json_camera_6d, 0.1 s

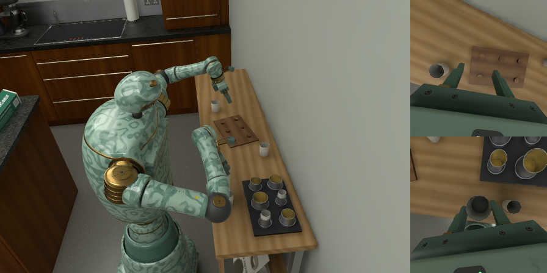R 76 133 1307, 39 63 68, 39 55 -74, 52. L 119 -208 1673, 40 67 62, 23 59 -78, 64. Base. Camera 1028, -6 -78 -62
{"right": {"position": [0.076, 0.133, 1.307], "rotation": [0.836, -0.547, 0.028, 0.387, 0.554, -0.737], "gripper": 0.052}, "left": {"position": [0.119, -0.208, 1.673], "rotation": [0.888, -0.453, -0.081, 0.228, 0.585, -0.778], "gripper": 0.064}, "base": [0.000, 0.000, 0.000]}

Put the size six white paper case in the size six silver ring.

{"right": {"position": [0.108, 0.135, 1.269], "rotation": [0.851, -0.524, -0.002, 0.347, 0.566, -0.748], "gripper": 0.050}, "left": {"position": [0.098, -0.224, 1.710], "rotation": [0.876, -0.481, -0.046, 0.279, 0.582, -0.764], "gripper": 0.064}, "base": [0.000, 0.000, 0.000]}
